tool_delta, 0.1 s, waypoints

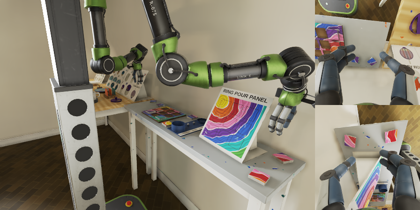R 442 251 549, -2 100 9, -84 3 -54, 56, tips 0 -37 145, 12 36 147, -12 36 147. L -154 213 1289, 0 100 0, -55 0 84, 56, tips 0 37 145, 12 -36 146, -12 -36 146. Base. Camera 420, 0 30 95, 100 0 0

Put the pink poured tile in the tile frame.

R511439512499503529499t500500500i500500500m500500500 L500500500501500501499t500500499i500500500m500500500 B500501500
